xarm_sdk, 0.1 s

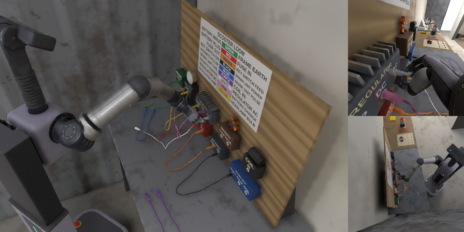R 574 -415 194, 56 -47 -68, -64 -77 1, 0, tips 12 29 90, 15 47 93, 5 38 53, -8 36 47. Base. Camera -340 -833 1062, 64 41 -65, 54 -84 0
arm.set_servo_cartesian([574.4, -414.8, 193.5, 179.6, -47.0, -39.6])
arm.set_gripper_position(5)
arm.move_thumb(12.5, 29.5, 89.9)
arm.move_index(15.2, 47.5, 92.8)
arm.move_middle(5.5, 37.6, 52.9)
arm.move_ring(-8.4, 36.1, 46.9)
base.move(0.0, 0.0, 0.0)

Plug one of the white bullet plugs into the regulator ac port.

arm.set_servo_cartesian([583.5, -418.8, 192.8, 179.6, -47.0, -39.4])
arm.set_gripper_position(0)
arm.move_thumb(18.8, 51.9, 73.9)
arm.move_index(21.0, 24.8, 73.8)
arm.move_middle(5.5, 37.5, 52.9)
base.move(0.2, -0.1, 0.0)
